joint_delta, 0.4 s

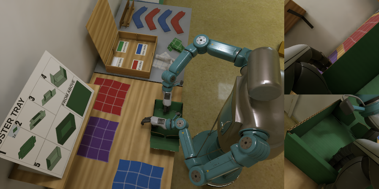R joints 92 27 -106 87 -74 47 134, 482 -55 24, 1 -12 -99, -11 99 -12, 37, tips 15 24 125, 21 77 125, 4 77 125. L joints 41 27 -63 107 -23 -73 74, 564 108 31, 50 3 -87, -86 -6 -50, 60, tips 17 -11 121, 21 -86 125, 4 -86 125. Torso joints 251. Base. Camera 467 628 1256, 13 -50 -85, -97 -25 0

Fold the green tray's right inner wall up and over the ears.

R471533531499536491437494t500506500i500499500m500499500 L495500494490492506505517t498518499i500500500m500500500 B500500500
